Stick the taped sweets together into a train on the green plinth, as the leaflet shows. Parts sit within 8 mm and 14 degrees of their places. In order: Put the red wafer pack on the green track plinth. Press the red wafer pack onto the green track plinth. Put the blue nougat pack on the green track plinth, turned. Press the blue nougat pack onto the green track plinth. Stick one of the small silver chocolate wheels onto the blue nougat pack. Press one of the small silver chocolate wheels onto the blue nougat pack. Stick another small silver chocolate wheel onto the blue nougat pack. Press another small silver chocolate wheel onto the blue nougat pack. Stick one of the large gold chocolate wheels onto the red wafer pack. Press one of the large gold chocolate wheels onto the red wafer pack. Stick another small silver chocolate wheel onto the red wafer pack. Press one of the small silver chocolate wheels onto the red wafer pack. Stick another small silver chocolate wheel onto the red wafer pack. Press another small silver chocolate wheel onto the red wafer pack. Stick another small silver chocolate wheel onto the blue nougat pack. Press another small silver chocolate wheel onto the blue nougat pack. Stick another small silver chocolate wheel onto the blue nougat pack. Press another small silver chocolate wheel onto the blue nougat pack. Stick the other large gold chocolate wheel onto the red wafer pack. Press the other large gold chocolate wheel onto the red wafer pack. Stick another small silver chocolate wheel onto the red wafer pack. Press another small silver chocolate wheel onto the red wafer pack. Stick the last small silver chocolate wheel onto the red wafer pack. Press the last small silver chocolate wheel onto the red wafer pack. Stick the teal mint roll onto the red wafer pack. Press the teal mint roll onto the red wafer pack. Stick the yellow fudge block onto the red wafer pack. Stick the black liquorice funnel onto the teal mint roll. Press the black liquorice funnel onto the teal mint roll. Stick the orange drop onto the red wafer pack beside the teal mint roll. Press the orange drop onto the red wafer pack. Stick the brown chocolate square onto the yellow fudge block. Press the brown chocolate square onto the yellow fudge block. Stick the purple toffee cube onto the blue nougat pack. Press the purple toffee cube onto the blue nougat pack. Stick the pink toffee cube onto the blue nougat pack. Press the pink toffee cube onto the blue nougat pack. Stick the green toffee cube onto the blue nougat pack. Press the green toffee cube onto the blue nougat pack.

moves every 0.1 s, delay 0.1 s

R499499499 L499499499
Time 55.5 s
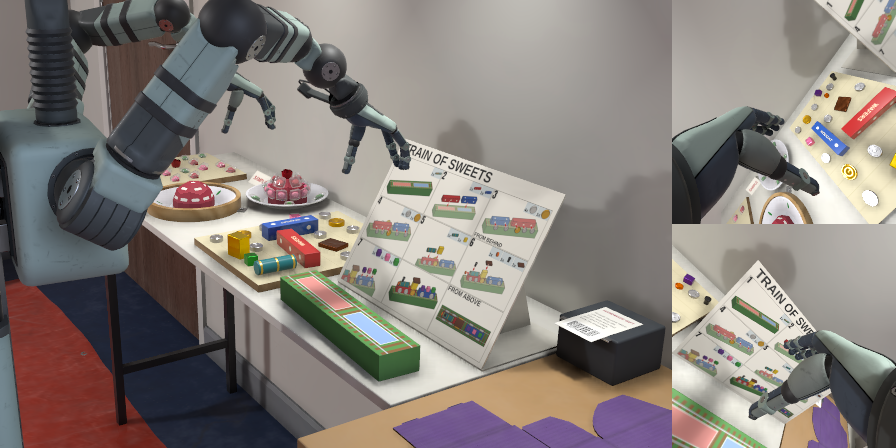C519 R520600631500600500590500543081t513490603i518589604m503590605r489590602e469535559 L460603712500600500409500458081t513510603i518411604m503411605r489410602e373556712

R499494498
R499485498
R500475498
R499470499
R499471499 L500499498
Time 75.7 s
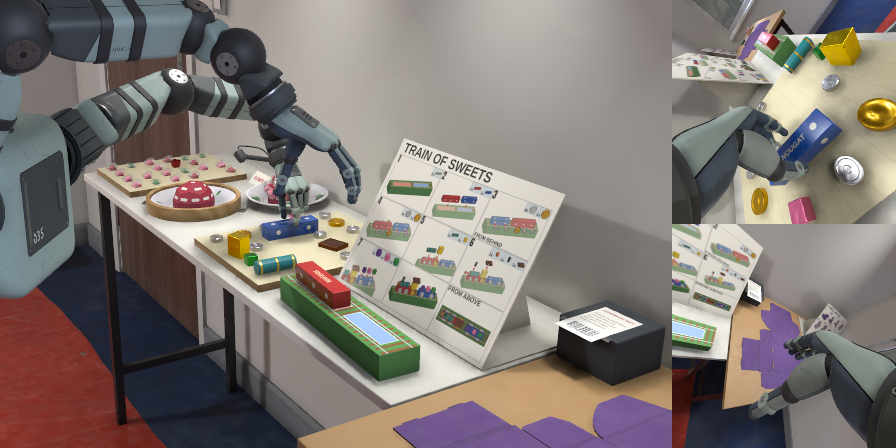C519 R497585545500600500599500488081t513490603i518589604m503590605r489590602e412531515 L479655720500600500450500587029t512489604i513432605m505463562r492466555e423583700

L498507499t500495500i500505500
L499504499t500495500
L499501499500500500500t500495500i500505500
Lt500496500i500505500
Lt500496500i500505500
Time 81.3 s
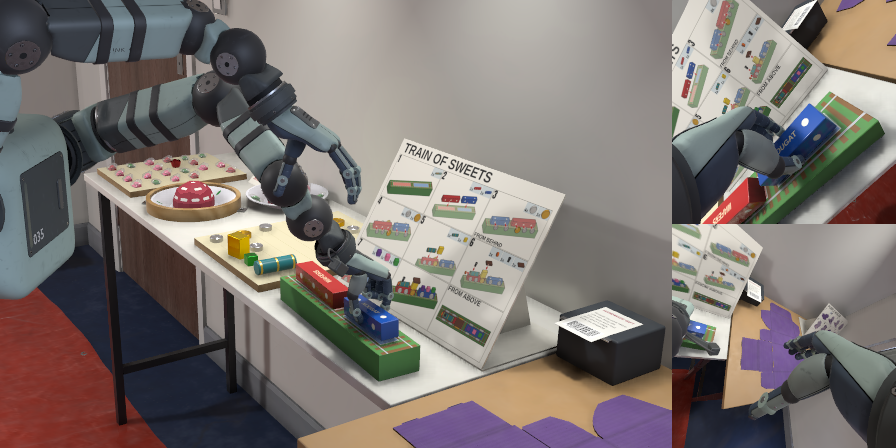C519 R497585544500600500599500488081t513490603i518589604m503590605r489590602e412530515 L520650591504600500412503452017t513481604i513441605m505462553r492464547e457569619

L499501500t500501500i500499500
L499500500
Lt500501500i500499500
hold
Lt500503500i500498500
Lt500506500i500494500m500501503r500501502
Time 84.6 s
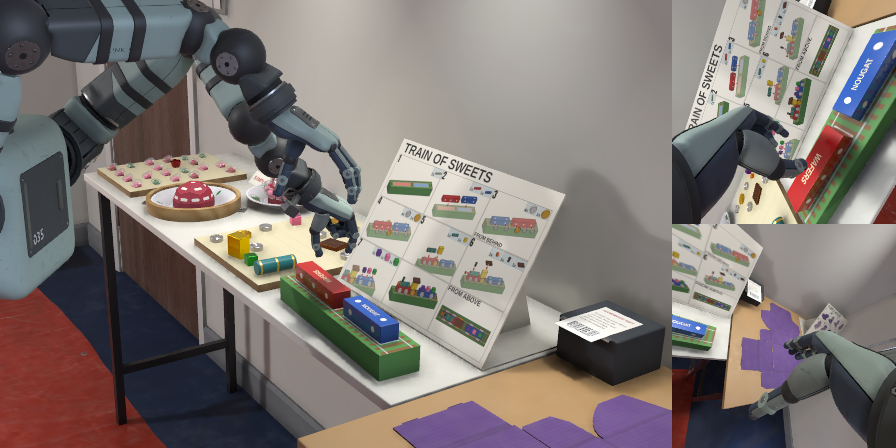C519 R497585544500600500599500488081t513490603i518589604m503590605r489590602e412531515 L504633621498598518403502474024t513486604i513435605m505463562r492466555e445546642

L492499555512514502500e487500541
L494501556512514502500e486504542
L497503556512514501500e485507542
L499504555512514500500e483509541
L501506555512514500500e482513542
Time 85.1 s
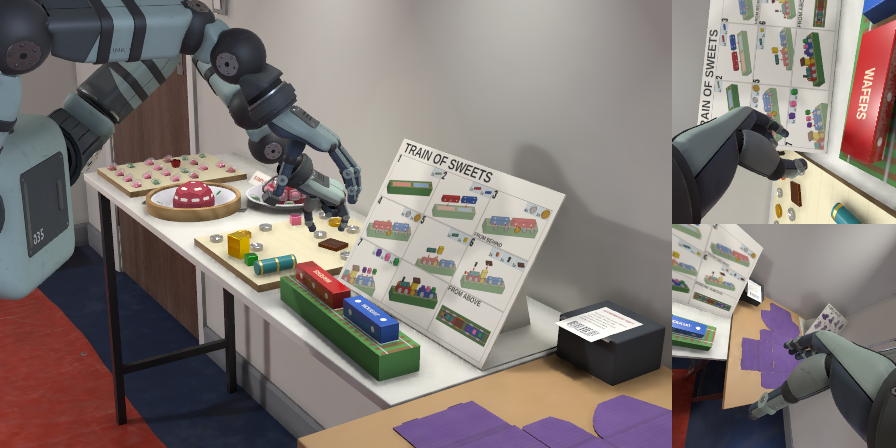C519 R497585545500600500599500488081t513490603i518589604m503590605r489590602e412531515 L501633651502592538400502500024t513486604i513435605m505463562r492466555e437545664

L502507554512514499500
L504508554512514498500
L506509554512515498500
L507510554512515498500
L508511554512515497500
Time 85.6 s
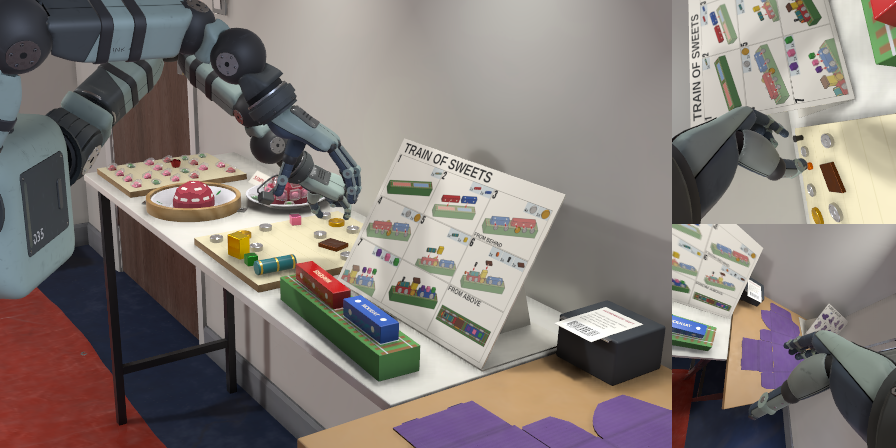C519 R497585545500600500599500488081t513490603i518589604m503590605r489590602e412531515 L503638680515583554403501525024t513486604i513435605m505463562r492466555e425554686

L508511554512515496500e475531530
L508512553512514495500e479528523
L508514552512514494500e491516511
L509515551511514495500e504507501
L508514546508511496500e509512501
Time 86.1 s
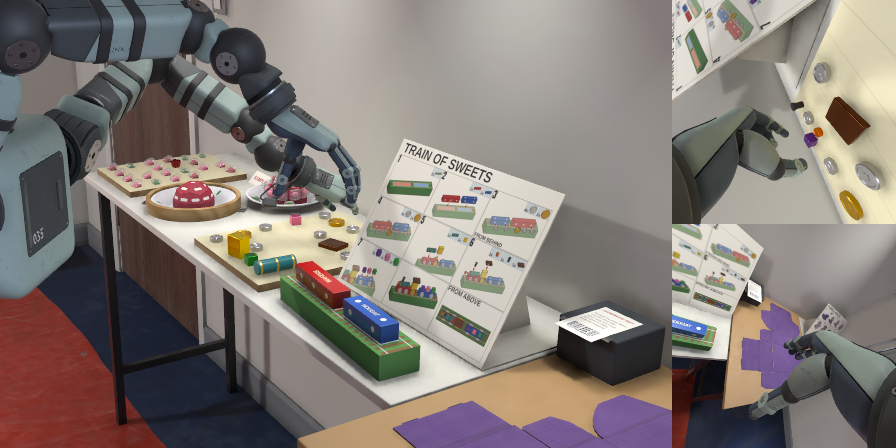C519 R497585545500600500599500488081t513490603i518589604m503590605r489590602e412531515 L509646708536569563413500549024t513486604i513435605m505463562r492466555e414567699

L507514538505508497500
L504513526
L502510516501502498500
L501506507
L500503502
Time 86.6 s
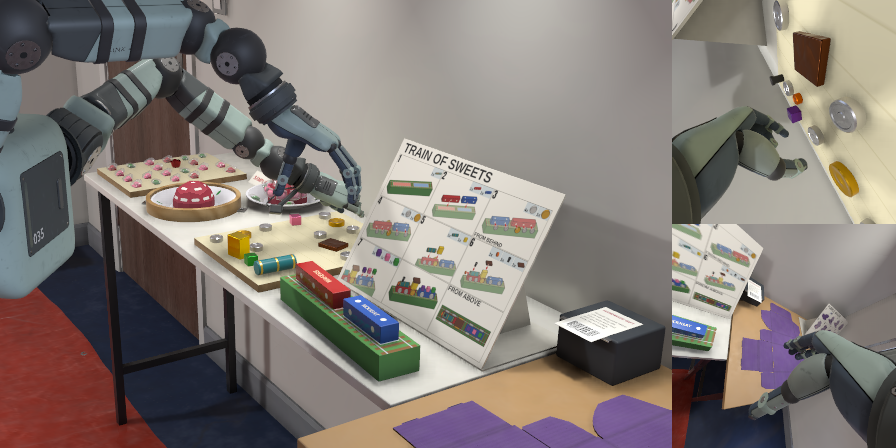C519 R497585545500600500599500488081t513490603i518589604m503590605r489590602e412531515 L512653724544563564418500557024t513486604i513435605m505463562r492466555e417574700

hold
hold
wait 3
L498498498
L498498497
hold
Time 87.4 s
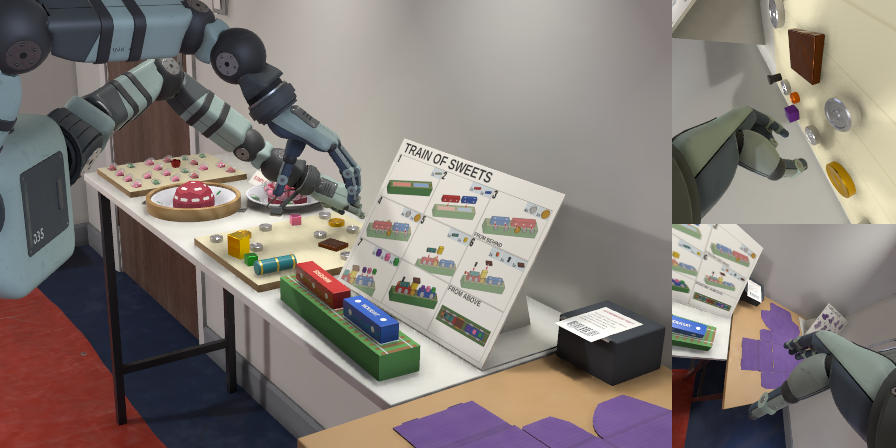C519 R497585545500600500599500488081t513490603i518589604m503590605r489590602e412531515 L512653724544563564418500557024t513486604i513435605m505463562r492466555e417576700

hold
hold
L500504499
L500510498t500498500i500502500
L499516498t500495500i500505500
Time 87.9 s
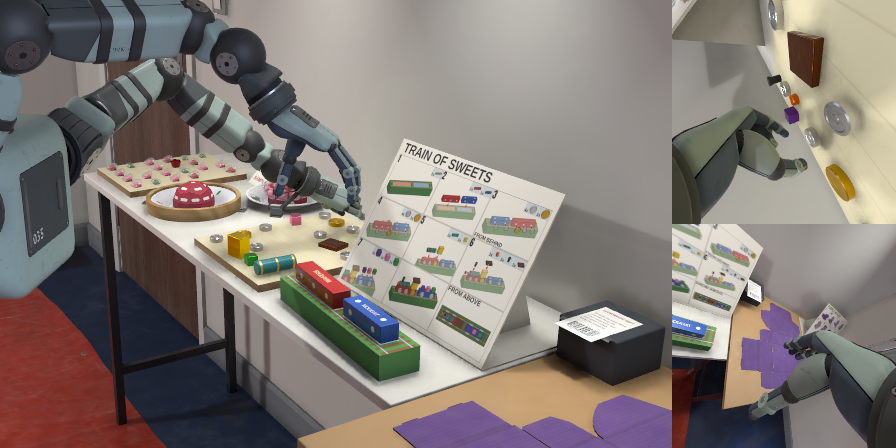C519 R497585545500600500599500488081t513490603i518589604m503590605r489590602e412531515 L512655724544563564418500557024t513486604i513435605m505463562r492466555e418576700

L499517498i500505500
L499513499t500495500i500505500
L498506499t500496500i500506500
L498501499500500500500t500496500i500506500
Lt500496500i500506500
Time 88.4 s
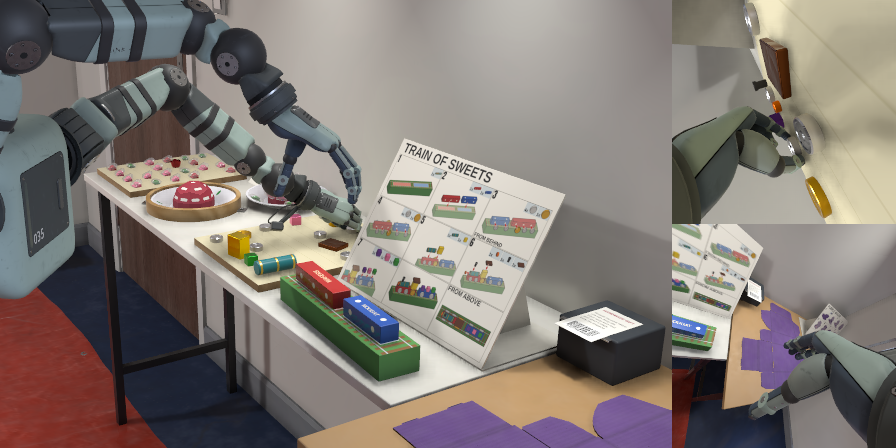C519 R498585545500600500599500488081t513490603i518589604m503590605r489590602e412531515 L512661723544563564418500557015t513480605i513442606m505463562r492466555e420581700

L499499499t500497499i500504499
Lt501493498i501507497m500500498r500500498
Li501507498m500500497
L499497499t501491498i501508498r500500497
L498490496m500500497e495495501
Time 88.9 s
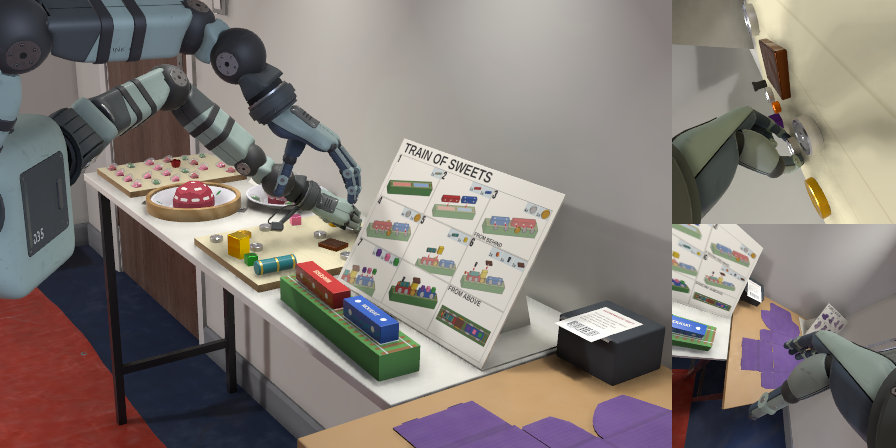C519 R497585545500600500599500488081t513490603i518589604m503590605r489590602e412531515 L512661723544563564418500557014t512480604i513444605m506463560r492466553e421581700

L497482491m500500497r500500498e491490502
L494479481499500501500r500500498e491483500
L492479470498501502500m500500497r500500498e493478497
L490480459495503504500e495476495
L489482452492504506500m500500498r500499498
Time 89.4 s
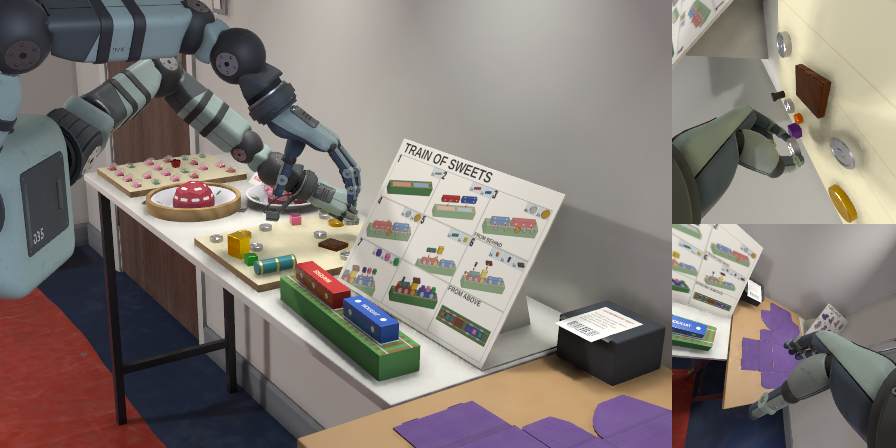C519 R497585545500600500599500488081t513490603i518589604m503590605r489590602e412531515 L510653714544565562418500558013t513480604i513444605m506463556r492466550e417574700

L489483450490505508500e504468485
L489485449490505509500e507469483
L489486448490505509500
L489487447489505509500
L490489448489506509500
